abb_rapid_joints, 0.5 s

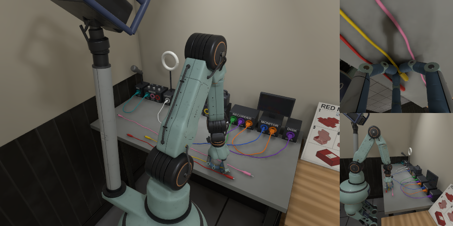R joints 7 19 141 -36 13 96, 278 -76 -1, -1 -15 -99, 37 -92 14, 9, tips 0 -8 131, 13 8 132, -13 7 132. Torso joints 269. Base. Camera -437 -279 786, 70 46 -54, 52 -85 -4
MoveAbsJ [7.2,19.0,141.5,-35.7,13.1,96.0], vmax, fine, tool0;
g_MoveTo 9.3;
Set_thumb [0.0,-7.6,131.2];
Set_index [13.5,7.8,132.0];
Set_middle [-12.9,7.2,132.2];
Set_torso [268.8];
Set_base [0.0,0.0,0.0];

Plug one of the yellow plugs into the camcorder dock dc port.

MoveAbsJ [7.2,19.4,141.3,-36.2,13.1,96.4], vmax, fine, tool0;
g_MoveTo 4.4;
Set_thumb [0.0,-2.0,130.9];
Set_index [10.7,6.2,130.8];
Set_middle [-9.8,5.8,130.1];
